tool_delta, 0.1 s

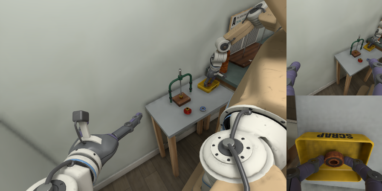R 325 751 863, -12 98 16, -82 -1 -58, 32, tips 0 -25 146, 0 23 146. L -145 299 256, 2 40 92, 100 -1 -2, 126, tips 0 75 146, 0 -74 147. Base. Camera 779, -13 66 74, 98 19 0

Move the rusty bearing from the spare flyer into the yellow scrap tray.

R501500505500500500487t500501500i500499500 L500500500500500500500
